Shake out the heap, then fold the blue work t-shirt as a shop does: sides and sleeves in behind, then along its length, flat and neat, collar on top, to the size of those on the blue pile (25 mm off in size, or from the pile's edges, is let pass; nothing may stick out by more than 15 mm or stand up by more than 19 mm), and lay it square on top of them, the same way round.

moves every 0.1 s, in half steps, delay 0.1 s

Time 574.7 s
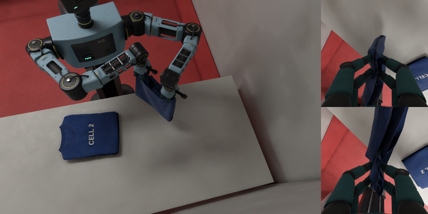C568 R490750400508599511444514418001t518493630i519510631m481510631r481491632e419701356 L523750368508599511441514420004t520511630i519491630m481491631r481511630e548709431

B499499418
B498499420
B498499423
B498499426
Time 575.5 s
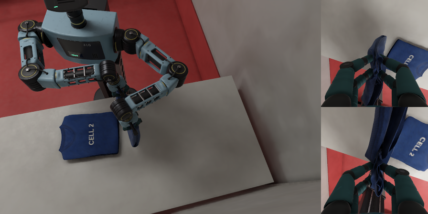C568 R462750374512599507414514452001t518493630i519510631m481510631r481491632e379701367 L478750331512599507412514455003t520510630i519491630m481491631r481511630e528709376

B499499455
B499499462
B499499469
B499500478
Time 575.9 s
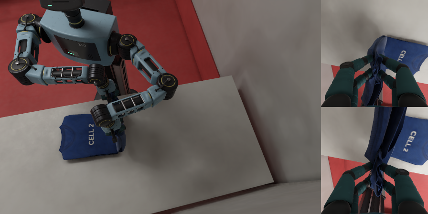C568 R452750370513599505408514464001t518493630i519510631m481510631r481491632e368701374 L461750325513599505406514467003t520510630i519491630m481491631r481511630e517709362

B500500486
hold
hold
hold
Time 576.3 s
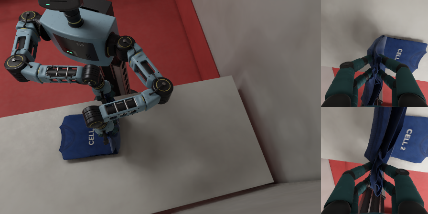C568 R448750368513599504406514469001t518493630i519511631m481510631r481491632e365701376 L455750323513599504405514472003t520510630i519491630m481491631r481511630e513709358

hold
hold
hold
hold
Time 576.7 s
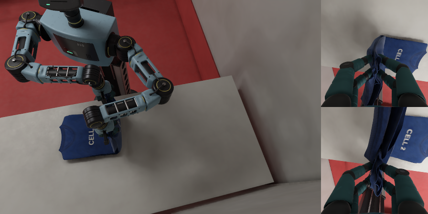C568 R448750368513599504406514469001t518493630i519511631m481510631r481491632e365701376 L455750323513599504405513472003t520510630i519491630m481491631r481511630e513709358

hold
hold
hold
hold
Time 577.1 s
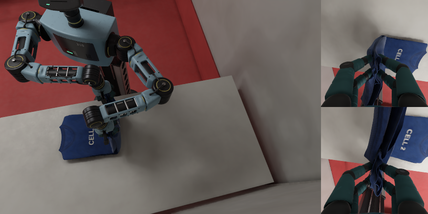C568 R448750368513599504406514469001t518493630i519511631m481510631r481491632e365701376 L455750323513599504405514472003t520510630i519491630m481491631r481511630e513709358

hold
hold
hold
hold
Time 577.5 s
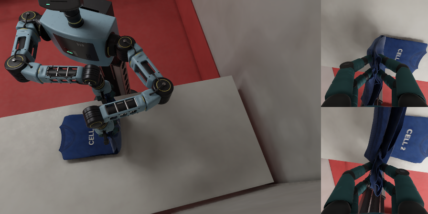C568 R448750368513599504406514469001t518493630i519511631m481510631r481491632e365701376 L455750323513599504405514472003t520510630i519491630m481491631r481511630e513709358

hold
R498508502 L498506502
R498516502500502500500 L498516502
R498522500 L496522500
R498524500 L496526500
R496526500500504500500 L496524500
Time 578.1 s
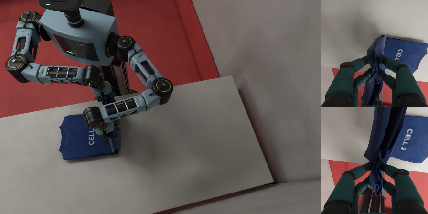C568 R448752368513599504406514469001t518493630i519511631m481510631r481491632e365702376 L455752323513599504405514472003t520510630i519491630m481491631r481511630e513710358

R496526502 L496524500498502500500
R496524502500504498500 L494522500498502498500
R496522502 L494522502
R494520502500502498500 L492520501
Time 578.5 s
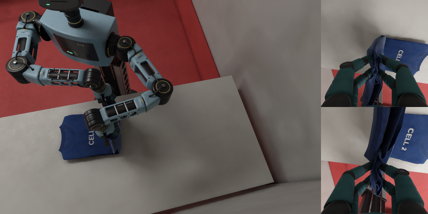C568 R448756368513599504405514471001t518493630i519511631m481510631r481491632e365704376 L455756322513599504405514472003t520510630i519491630m481491631r481511630e513711358

R492518501500502498500 L492520501500500498500
R490518501 L490518501
R488516501500502498500 L488516501500500498500
R484514501502504496500 L484512501500500496500
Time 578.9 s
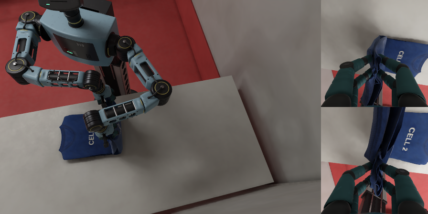C568 R447759367514599504405515471001t518493630i519511631m481510631r481491632e363706375 L454759322514599504405515472003t520510630i519491630m481491631r481511630e512713357

R480512501 L480510501
R476508500502504496500 L476508498500502496500
R474506500500504496500 L474506498500502496500
R472504500500504496500 L474504498500500496500
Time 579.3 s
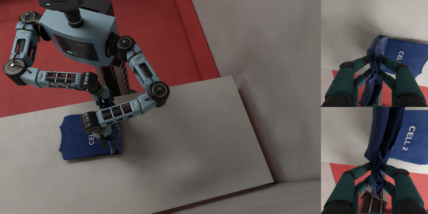C568 R444762367516599505405517473001t518493630i519511631m481510631r481491632e360708375 L451762322516599505405517472003t520510630i519491630m481491631r481511630e509713355

R472506498500504496500 L472504498500500496500
R472506498502502496500 L472504498500500496500
R470506498502502494500 L470506498500502494500
R470506498502502494500 L470506500
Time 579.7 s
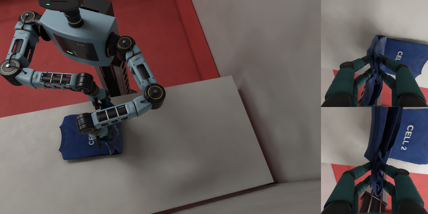C568 R440763366519598504405519475001t518493630i519511631m481510631r481491632e354709375 L447763321518598505406519472003t520510630i519491630m481491631r481511630e505714353

R468506498 L470506498502500494500
R468508498500504496500 L468506500e463486482
R468508500500504496500e464504506 L468508498502500496500e463482484
R468510500502504496500 L468508498500500496500i500533478
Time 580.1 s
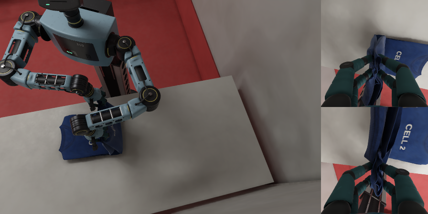C568 R436764365521598505405522476001t518493630i519511631m481510631r481491632e348711376 L443764320521598506406522473003t520510630i519491630m481491631r481511630e500714350

R468508498502504494500 L468508498500500496500
R468510498 L468508498500500494500
R468510498502502496500 L468508498
R468510498502502496500 L468510498500502494500
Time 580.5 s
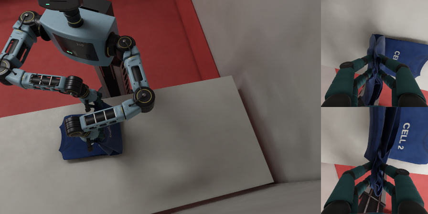C568 R431765365524597505406525478001t518493630i519511631m481510631r481491632e343712377 L438766319524597507407525473003t520510630i519491630m481491631r481511630e494712348

R468510498500502494500 L468510498e459496487
R470512500500504494500 L470512498500502496500e459490487
R470514498500504494500 L470512498500500494500e459490489
R470514498502504494500 L470512498500500494500e458496491
